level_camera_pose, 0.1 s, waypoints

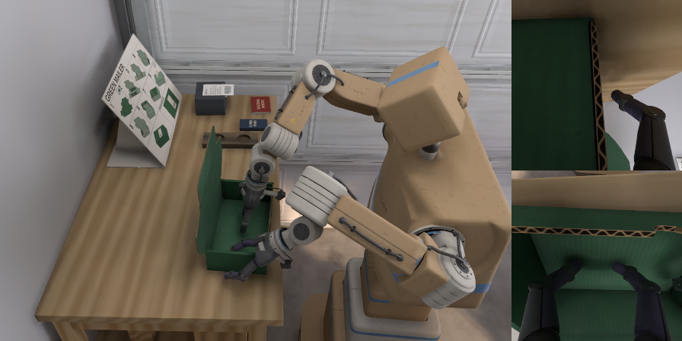R -26 985 882, -21 98 1, -9 -1 -100, 46, tips 0 -31 146, 0 32 147. L -59 974 716, -78 62 1, -5 -4 -100, 47, tips 0 30 145, 0 -33 146. Base. Camera 1825, 1 67 74, 100 -1 0
R494746470479598501491499400046t500500500i500500500 L485744429422562501495496400047t500500500i500500500 B500500500

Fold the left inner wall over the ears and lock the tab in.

R494748470479598502490500400125t500462498i500544495 L485740429434575505491499400045t500502500i500503501
